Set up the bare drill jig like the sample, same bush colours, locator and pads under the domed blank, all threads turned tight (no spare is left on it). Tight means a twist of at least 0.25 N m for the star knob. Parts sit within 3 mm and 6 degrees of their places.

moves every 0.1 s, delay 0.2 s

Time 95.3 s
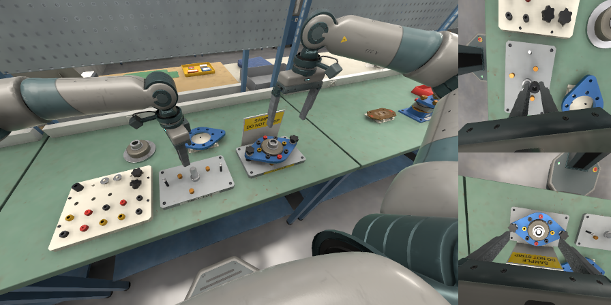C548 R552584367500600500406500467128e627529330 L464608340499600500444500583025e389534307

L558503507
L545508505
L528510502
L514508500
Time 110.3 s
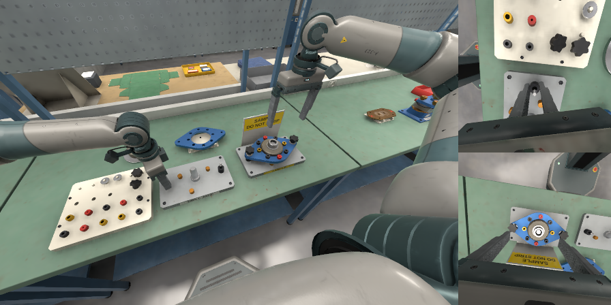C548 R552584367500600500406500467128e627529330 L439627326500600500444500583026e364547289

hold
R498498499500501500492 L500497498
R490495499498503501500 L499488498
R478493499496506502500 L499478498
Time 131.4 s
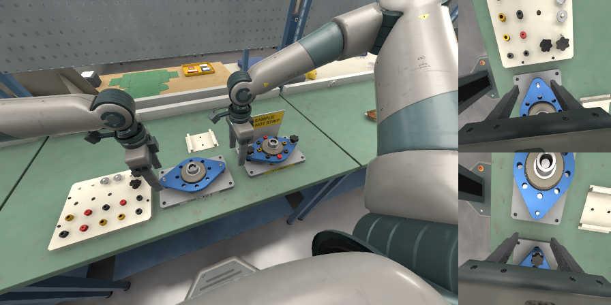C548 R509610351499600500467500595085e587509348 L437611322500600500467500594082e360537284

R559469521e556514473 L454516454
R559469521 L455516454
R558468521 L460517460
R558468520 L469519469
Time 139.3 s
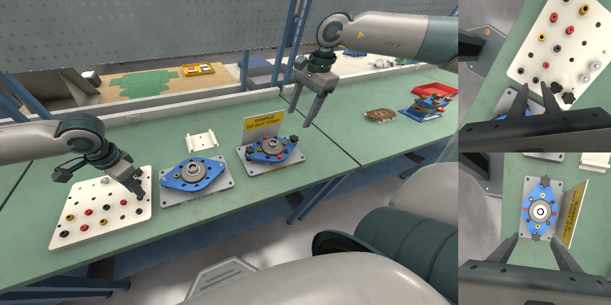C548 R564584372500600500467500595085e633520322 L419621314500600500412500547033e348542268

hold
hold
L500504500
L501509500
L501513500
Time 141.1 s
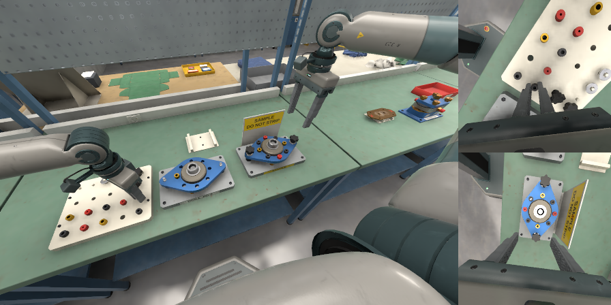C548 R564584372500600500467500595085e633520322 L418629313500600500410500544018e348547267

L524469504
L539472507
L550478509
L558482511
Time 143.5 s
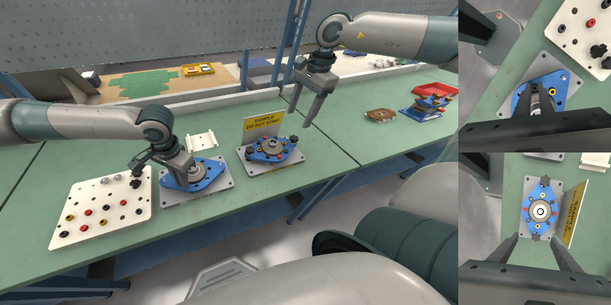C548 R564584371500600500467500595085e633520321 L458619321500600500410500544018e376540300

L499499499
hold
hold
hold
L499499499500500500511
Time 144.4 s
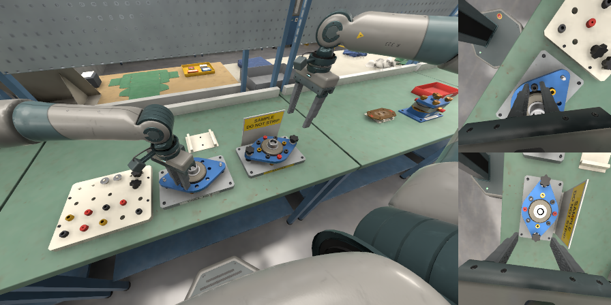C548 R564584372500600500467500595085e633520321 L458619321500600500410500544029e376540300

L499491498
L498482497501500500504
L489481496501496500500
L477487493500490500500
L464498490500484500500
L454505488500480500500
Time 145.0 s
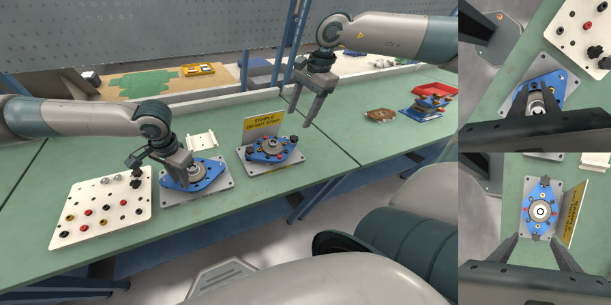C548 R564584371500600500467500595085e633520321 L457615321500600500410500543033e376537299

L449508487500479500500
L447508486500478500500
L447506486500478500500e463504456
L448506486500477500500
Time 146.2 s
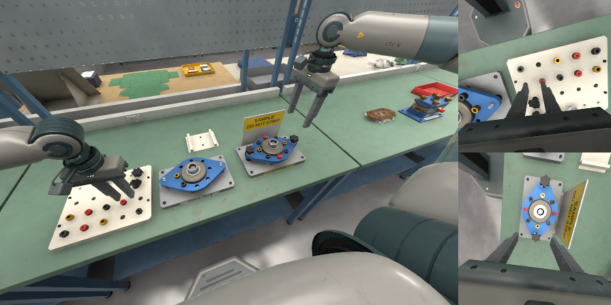C548 R564584372500600500467500595085e633520322 L410620309500600500404500473033e343543257

L498502499
hold
hold
hold
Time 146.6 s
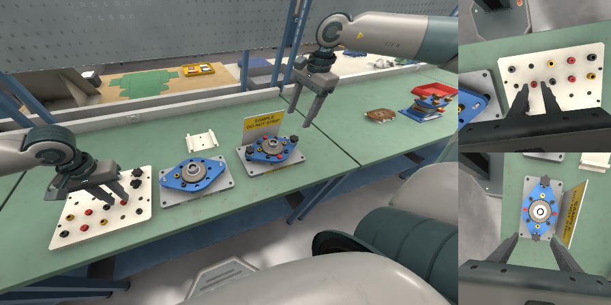C548 R564584372500600500467500595085e633520322 L405623308500600500405500467033e341544253

L501504500
L502509500
L502513500
L501513500
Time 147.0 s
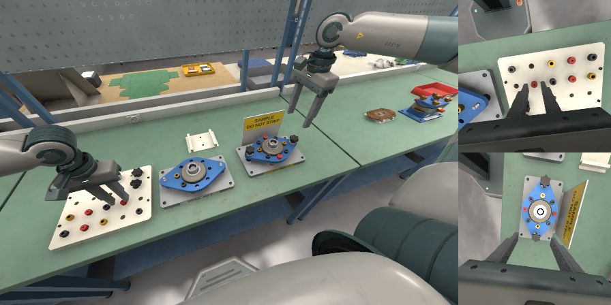C548 R564584372500600500467500595085e633520322 L405624309500600500405500468033e342544254

L500510499
L500507499
L500503499500500500500
hold
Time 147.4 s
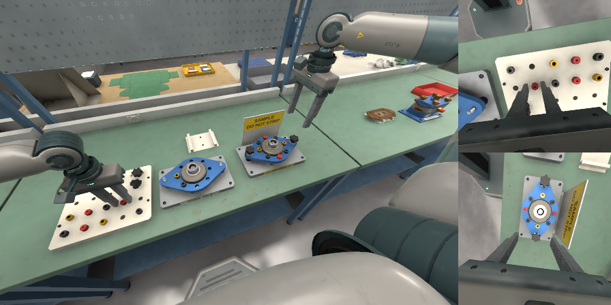C548 R564584372500600500467500595085e633520322 L406628309500600500405500468033e342546254

hold
L499500499500500500468
hold
hold
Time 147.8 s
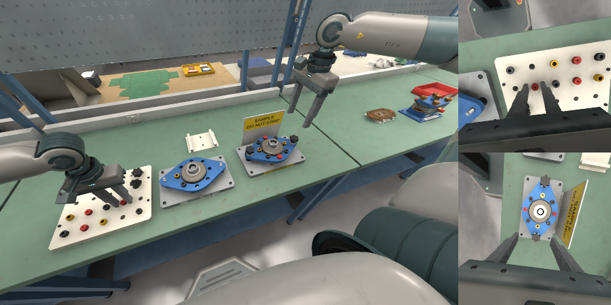C548 R564584372500600500467500595085e633520322 L406629309500600500405500468032e342547254

hold
L500498499
L501488499
L504476499
L516469502
L531468504
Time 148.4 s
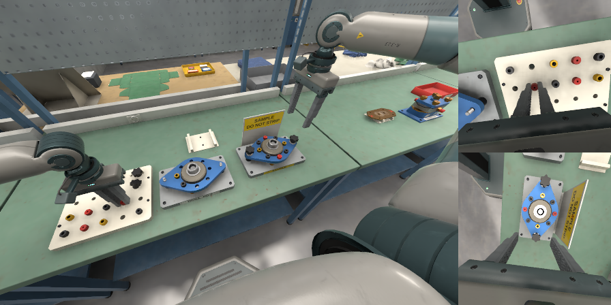C548 R564584372500600500467500595085e633520322 L406628309500600500405500468018e342546254

L548475508e522482544
L560481510
L567486511
L569487511
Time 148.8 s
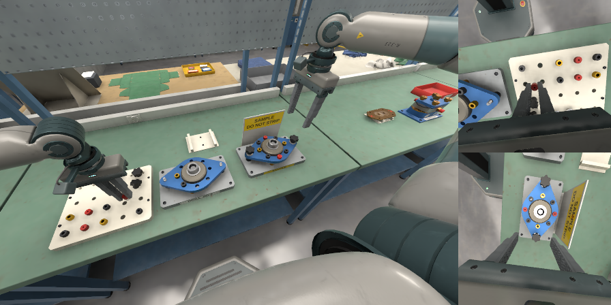C548 R564584372500600500467500595085e633520322 L414618310500600500405500467018e345541261

L569487511
L569487511e552488557
L569485511
L568484511
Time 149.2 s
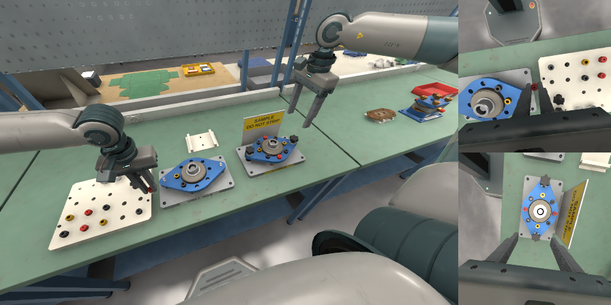C548 R564584372500600500467500595085e633520321 L436614314499600500405499468018e359537282

L566484510
L560489509
L542504506
L523518503
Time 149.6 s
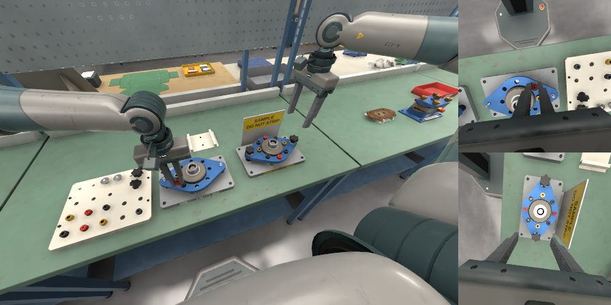C548 R564584372500600500467500595085e633520321 L459609318499600500405499468018e377532299

L507520500
hold
hold
hold
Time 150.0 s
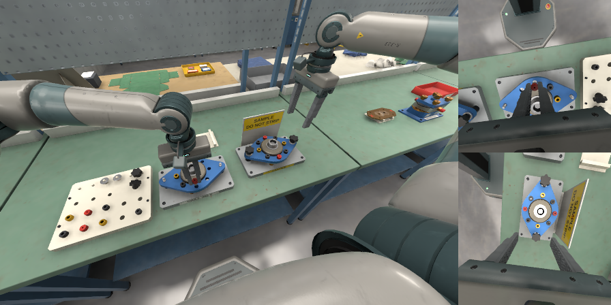C548 R564584371500600500467500595085e632520321 L470613320500600500405500468018e387534306

L500499499
hold
L499501499
L499505499
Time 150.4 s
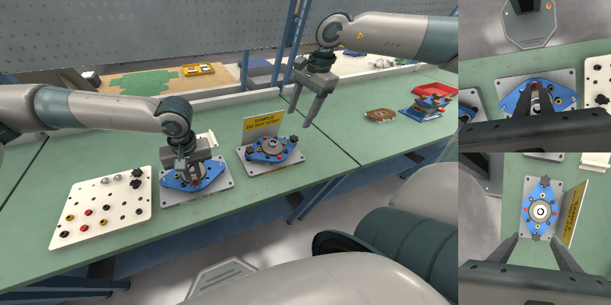C548 R564584371500600500467500595085e633520321 L470614320500600500405500468018e387535306

L499509499
L499514499
L499514499
L499512499
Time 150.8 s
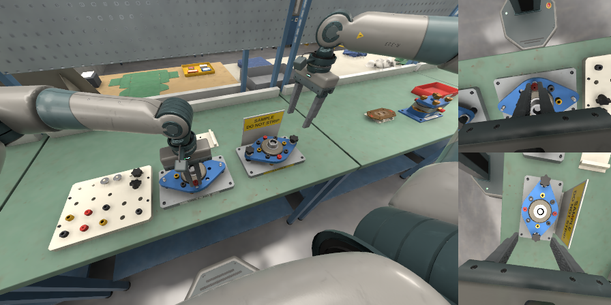C548 R564584372500600500467500595085e633520321 L470615320500600500405500468018e387536306

L500506499
hold
hold
L500501499500500500511
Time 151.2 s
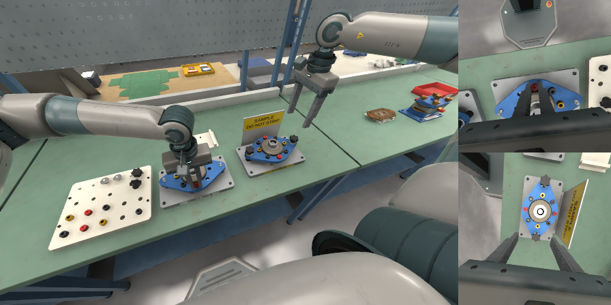C548 R564584371500600500467500595085e633520321 L470619321500600500405500468018e387539307

Le500497500
hold
hold
L499492498
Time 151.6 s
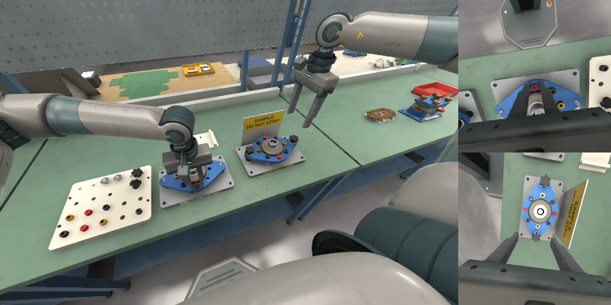C548 R564584372500600500467500595085e633520321 L470620321500600500405500468029e387538307

L498482498
L493476496500497500504
L485478493500493500500
L474488487500487500500
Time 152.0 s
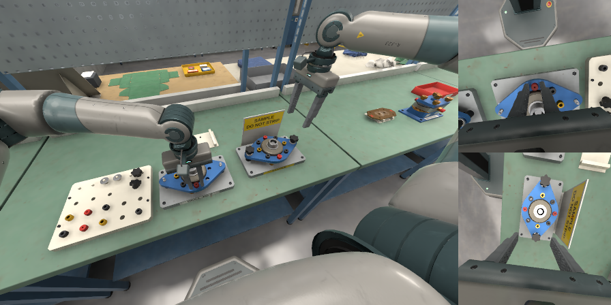C548 R564584371500600500467500595085e633520321 L470617321500600500405500467029e387535306

L463500483500483500500
L455507480500479500500
L452508479500478500500
L451506479500477500500
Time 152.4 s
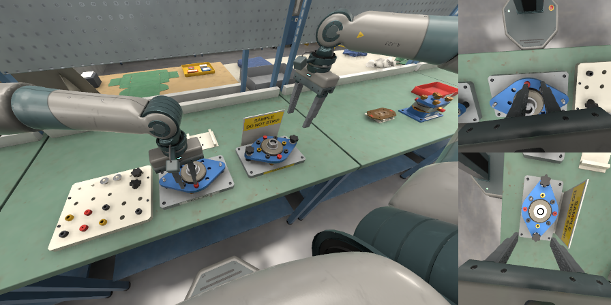C548 R564584371500600500467500595085e632520321 L463613318500600500410500457033e380533302

L452505478500477500500
L452506478499477500500
L452508478499477501500
L452509479499478501500e464506456
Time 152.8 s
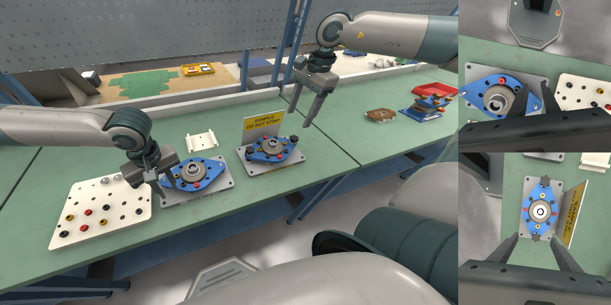C548 R564584372500600500467500595085e633520321 L447615311500600501424501435033e366536290

L452509479500478501500e464505452
L458510482500480500500
L468513486500485500500
L480513491500491500500
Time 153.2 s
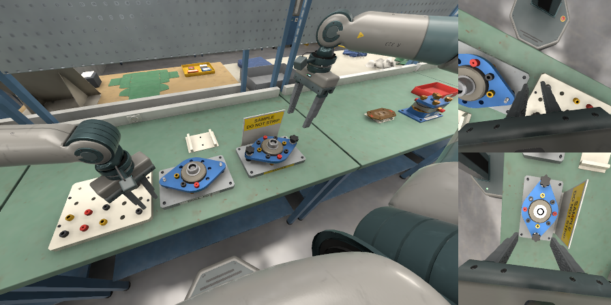C548 R564584372500600500467500595085e633520321 L429619303500600500447500415033e350539270

L490509495500496501500
hold
hold
hold
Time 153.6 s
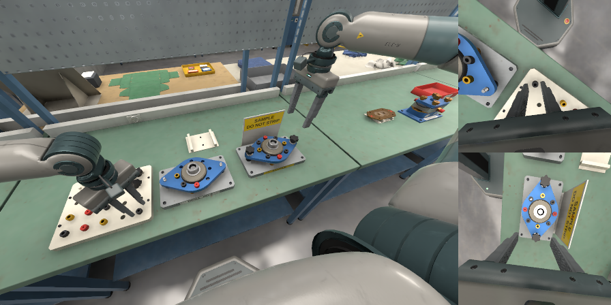C548 R564584372500600500467500595085e633520322 L423623301500600500456500410033e347541265

hold
L500504500
L500509500
L500514500
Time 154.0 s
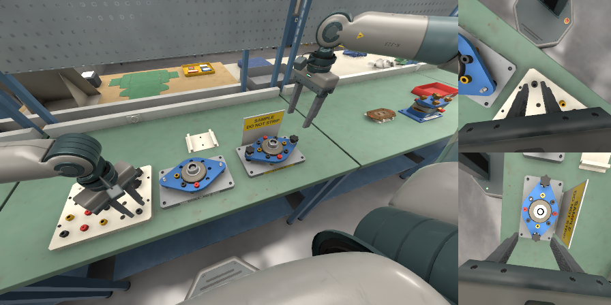C548 R564584372500600500467500595085e633520322 L423623301500600500456500410033e347541265

L499514499
L499512499
L499508499
hold
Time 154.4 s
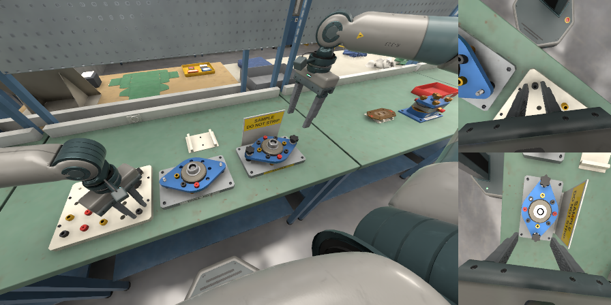C548 R564584372500600500467500595085e633520322 L423627301500600500456500410033e347544266

L500501499
hold
L500500499500500500468
hold
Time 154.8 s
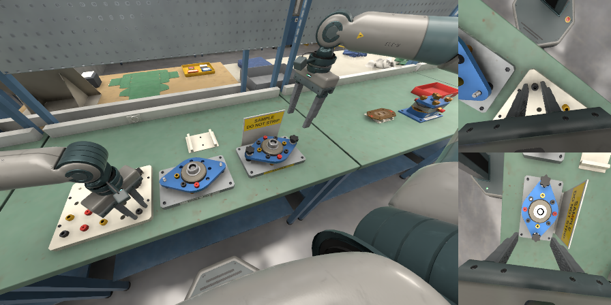C548 R564584372500600500467500595085e633520322 L423629301500600500456500410033e347545266

hold
hold
L500493500
L501482500
L508472503
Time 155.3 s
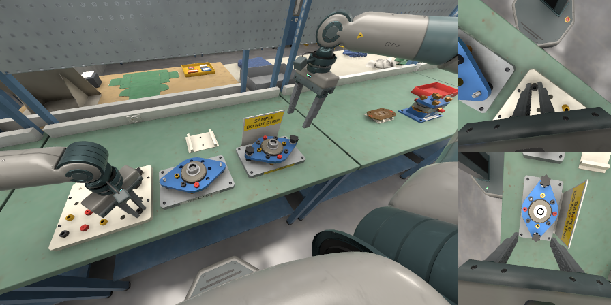C548 R564584372500600500467500595085e633520322 L423629301500600499456499410018e347545266

L520468509
L535470516e523477535
L548475522
L556479526
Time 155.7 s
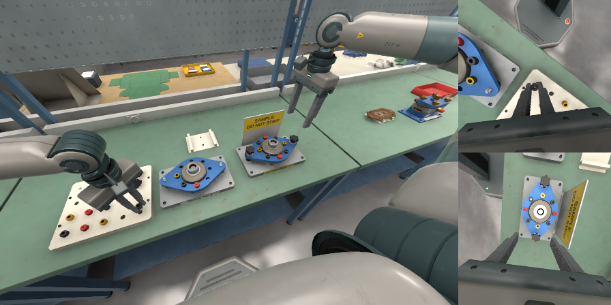C548 R564584372500600500467500595085e633520322 L428620304500600500456500410018e351539271

L560482527
L560483528501500499500
L560482528
L560483528e555488543
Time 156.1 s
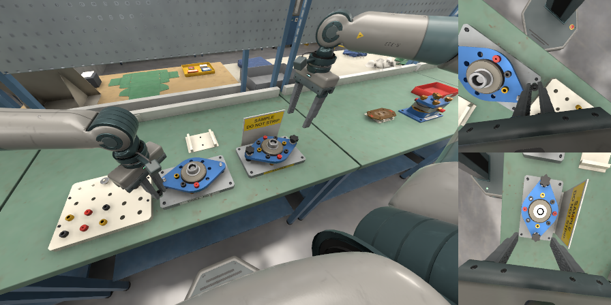C548 R564584372500600500467500595085e633520321 L447613313499600499456499410018e366533290

L560483528e556486539
L559487527e557491536
L557493526e555497532
L546504521
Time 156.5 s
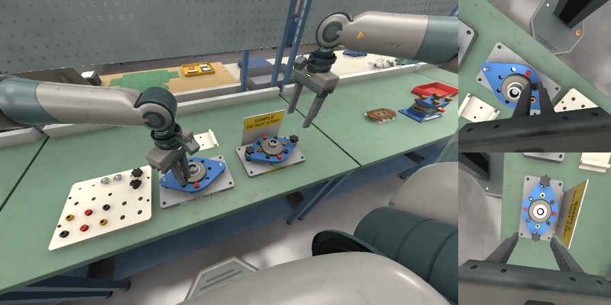C548 R564584372500600500467500595085e633520321 L464608321499600500456499410018e380530301

L529518513
L512522505
L502517500
hold
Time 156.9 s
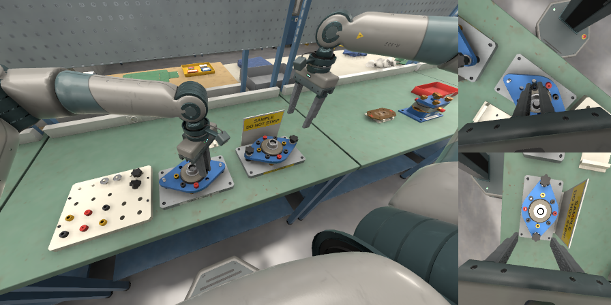C548 R563585371500600500467500595085e632520321 L478611328499600500456499410018e396530310

hold
hold
L500499499
L500500499
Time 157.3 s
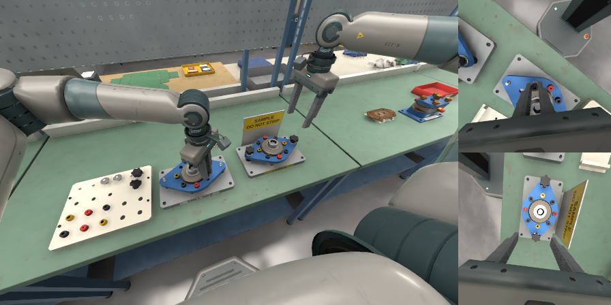C548 R564584371500600500467500595085e633520321 L479614328500600500456500410018e397533311

L499503499
L499507499
L499511499
L499514499
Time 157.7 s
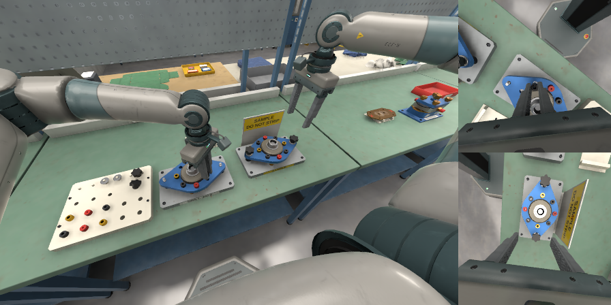C548 R564584371500600500467500595085e633520321 L479614329500600500456500410018e397534311

L499512499
L500509499
L500504499
hold
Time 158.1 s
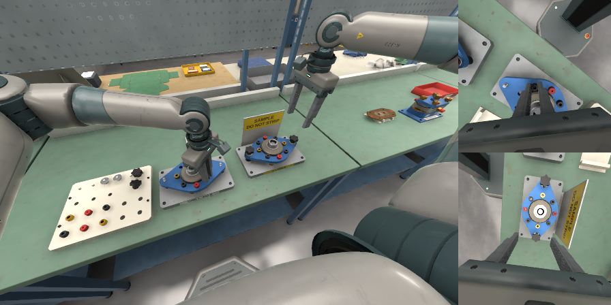C548 R564584371500600500467500595085e633520321 L479619329500600500456500410018e397537312

hold
L500500499500500500511
hold
L499498499
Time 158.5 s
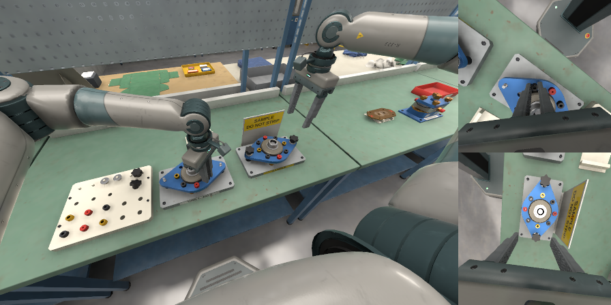C548 R564584372500600500467500595085e633520321 L479620329500600500456500410023e397537312

L498488498
L495477497500500500504
L484469494
L470468491
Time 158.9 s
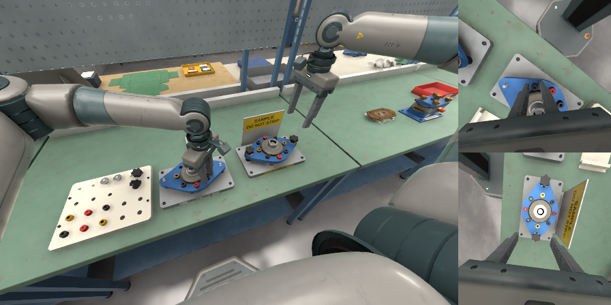C548 R564584371500600500467500595085e633520321 L479618329500600500456500410033e397537312

L454476486
L443487483e448492467
L436497481
L435503481
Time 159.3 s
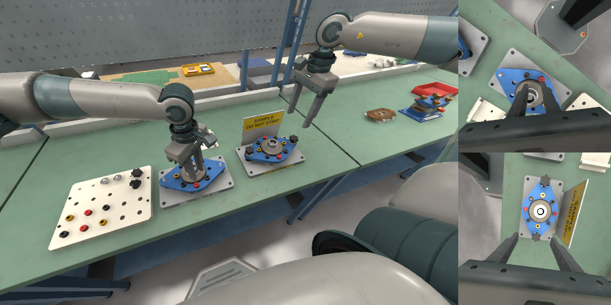C548 R563584371499600500467500595085e632520321 L468609326500600500456500410033e389531307

L435507480
L435509480
L435511480
L435511481e453511447
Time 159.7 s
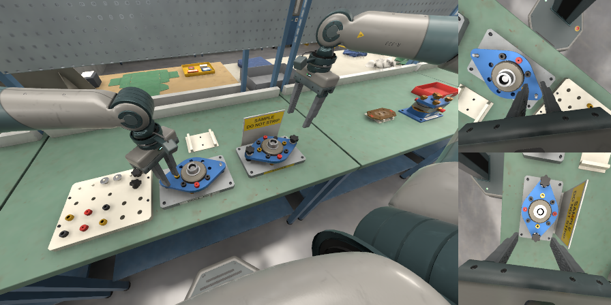C548 R564584372500600500467500595085e633520321 L445610319500600500456500410033e366532289

L436511481e457510445
L436511481e460509442
L436511481
L435511481
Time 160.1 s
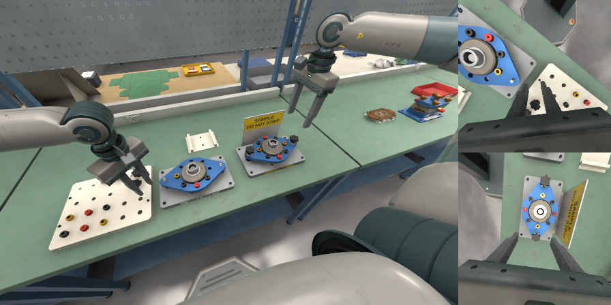C548 R564584372500600500467500595085e633520322 L423614313500600500456500410033e350536270

L436511481
L438512482
L450514485
L464516489
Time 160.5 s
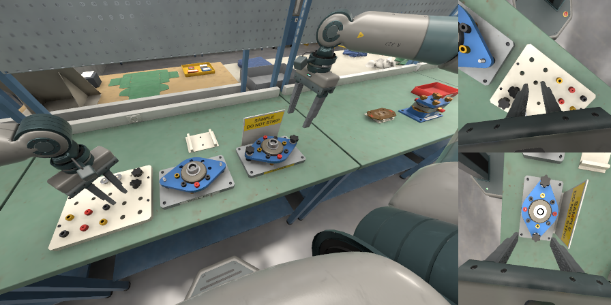C548 R564584372500600500467500595085e633520322 L405617308500600500456500410033e342539254

L481513494
L492507497
hold
hold
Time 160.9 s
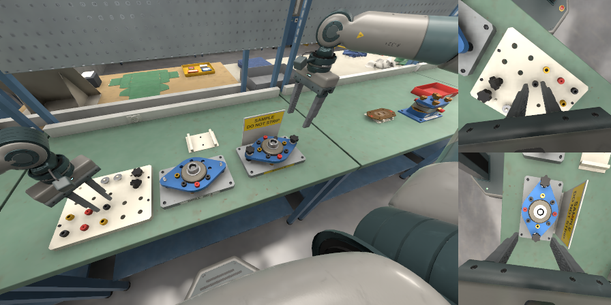C548 R564584372500600500467500595085e633520322 L393622305500600500456500410033e338544241

hold
L500504499
L500509499
L500514499e501503504
L500514499
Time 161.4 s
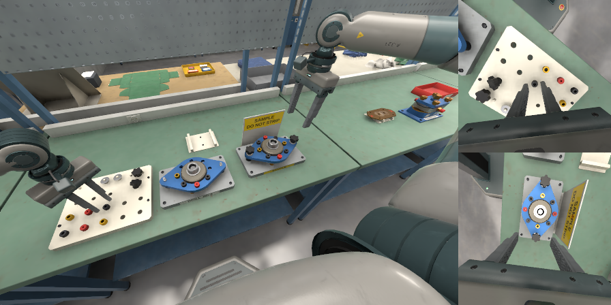C548 R564584372500600500467500595085e633520322 L393624304500600500456500410033e338545241

L500511499
L500508499
hold
hold
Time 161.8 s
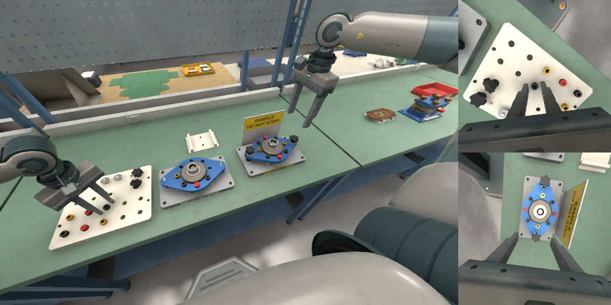C548 R564584372500600500467500595085e633520322 L393628304500600500456500410033e338546242

hold
L500499499501500500468
hold
hold
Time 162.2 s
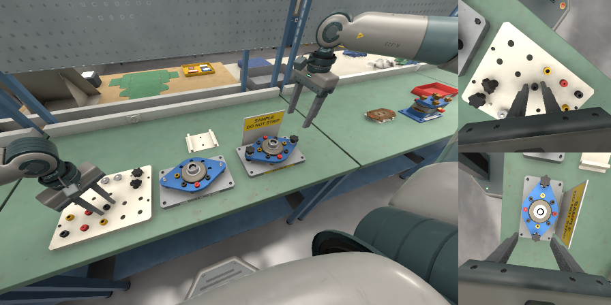C548 R564584372500600500467500595085e633520322 L393629304500600500456500410033e338546242

L500499499500500500500
L501498499
L501488500
L504477501
L514471508
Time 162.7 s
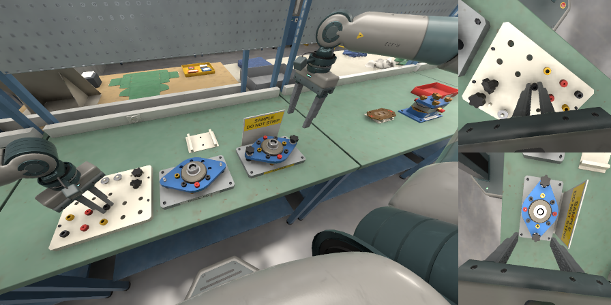C548 R564584372500600500467500595085e633520322 L393629304500600500456500410018e338546241

L528472517
L542479526
L551484533e525486562
L556489536e530489566
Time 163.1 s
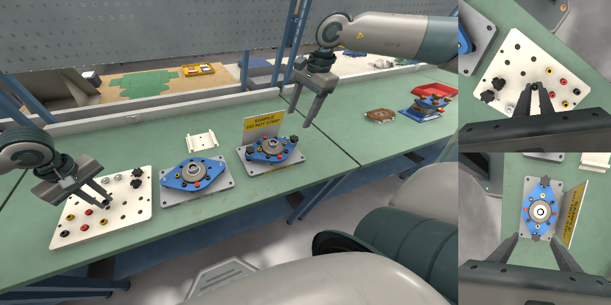C548 R564584372500600500467500595085e633520322 L396621307500600500456500410018e339543245

L558490536e534490565
L558491535e537492562
L558491535e542491560
L558490536
